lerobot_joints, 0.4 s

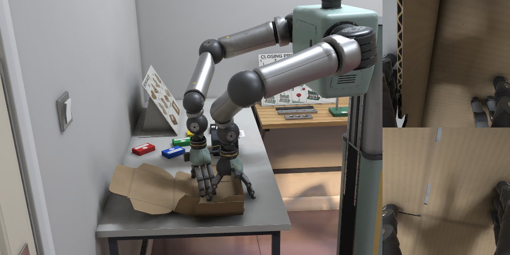R joints 79 12 -113 81 -63 -7 56, 500 -45 817, 0 2 -100, -23 97 2, 126, tips 0 -79 144, 23 75 147, 0 75 146, -23 73 147. L joints 80 17 -118 101 -61 -14 -6, 407 63 817, -2 0 -100, 100 3 -2, 126, tips 0 77 144, 23 -74 147, 0 -74 147, -23 -74 147. Torso joints 819. Base. Camera 656 1471 1598, -8 -94 -34, -99 11 -6
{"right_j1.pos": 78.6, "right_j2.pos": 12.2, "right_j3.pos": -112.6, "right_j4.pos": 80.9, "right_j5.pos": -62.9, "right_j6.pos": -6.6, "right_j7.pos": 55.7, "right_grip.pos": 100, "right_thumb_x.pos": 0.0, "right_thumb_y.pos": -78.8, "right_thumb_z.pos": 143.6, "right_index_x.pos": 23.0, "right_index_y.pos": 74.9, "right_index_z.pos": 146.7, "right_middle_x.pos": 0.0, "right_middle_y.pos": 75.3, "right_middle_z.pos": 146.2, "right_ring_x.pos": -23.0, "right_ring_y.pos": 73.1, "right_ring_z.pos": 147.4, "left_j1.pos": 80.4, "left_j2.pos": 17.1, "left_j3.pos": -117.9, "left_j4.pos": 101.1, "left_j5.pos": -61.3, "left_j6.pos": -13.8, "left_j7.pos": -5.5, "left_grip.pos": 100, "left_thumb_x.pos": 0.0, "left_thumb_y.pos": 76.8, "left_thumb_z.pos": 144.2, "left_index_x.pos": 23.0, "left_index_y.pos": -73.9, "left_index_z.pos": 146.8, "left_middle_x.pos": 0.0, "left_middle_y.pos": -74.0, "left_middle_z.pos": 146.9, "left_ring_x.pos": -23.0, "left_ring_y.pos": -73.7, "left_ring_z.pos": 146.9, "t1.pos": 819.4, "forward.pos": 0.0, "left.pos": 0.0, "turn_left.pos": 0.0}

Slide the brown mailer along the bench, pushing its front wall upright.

{"right_j1.pos": 80.8, "right_j2.pos": 18.1, "right_j3.pos": -110.5, "right_j4.pos": 91.2, "right_j5.pos": -64.6, "right_j6.pos": -9.1, "right_j7.pos": 60.5, "right_grip.pos": 91, "right_thumb_x.pos": 0.0, "right_thumb_y.pos": -58.8, "right_thumb_z.pos": 149.6, "right_index_x.pos": 23.0, "right_index_y.pos": 73.8, "right_index_z.pos": 146.6, "right_middle_x.pos": 0.0, "right_middle_y.pos": 73.1, "right_middle_z.pos": 147.2, "right_ring_x.pos": -23.0, "right_ring_y.pos": 74.1, "right_ring_z.pos": 147.2, "left_j1.pos": 79.7, "left_j2.pos": 17.2, "left_j3.pos": -117.9, "left_j4.pos": 99.4, "left_j5.pos": -61.7, "left_j6.pos": -10.9, "left_j7.pos": -6.1, "left_grip.pos": 93, "left_thumb_x.pos": 0.0, "left_thumb_y.pos": 59.8, "left_thumb_z.pos": 150.3, "left_index_x.pos": 23.0, "left_index_y.pos": -73.3, "left_index_z.pos": 146.9, "left_middle_x.pos": 0.0, "left_middle_y.pos": -73.2, "left_middle_z.pos": 147.2, "left_ring_x.pos": -23.0, "left_ring_y.pos": -73.2, "left_ring_z.pos": 146.8, "t1.pos": 818.0, "forward.pos": 0.0, "left.pos": 0.2, "turn_left.pos": 0.1}
